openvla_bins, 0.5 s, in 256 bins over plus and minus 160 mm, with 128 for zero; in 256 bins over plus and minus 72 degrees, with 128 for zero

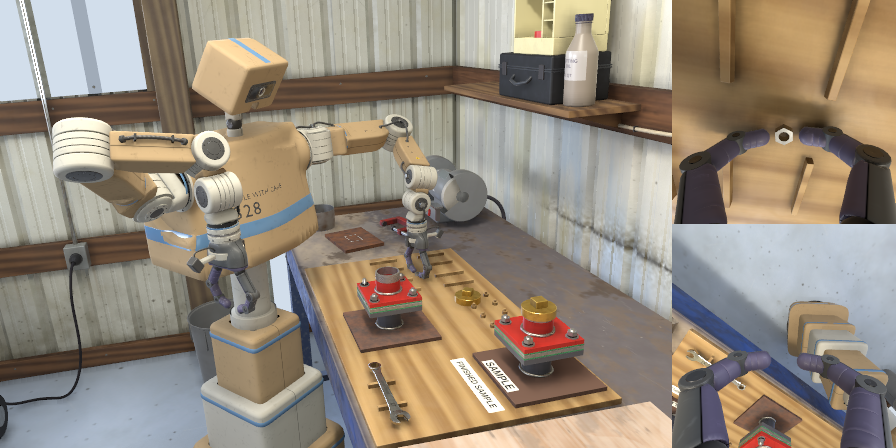R -193 166 1122, 7 95 32, -78 -15 61, 24, tips 0 -21 130, 0 20 130. L 248 157 1781, 6 95 32, 40 27 -88, 28, tips 0 23 130, 0 -22 130. Base. Camera 740, -7 -95 -32

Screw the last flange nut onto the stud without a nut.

128 128 128 128 128 128 50 128 128 128 128 128 128 127 129 128 128 128 128 35 128 124 128 128 133 128 128 128 128
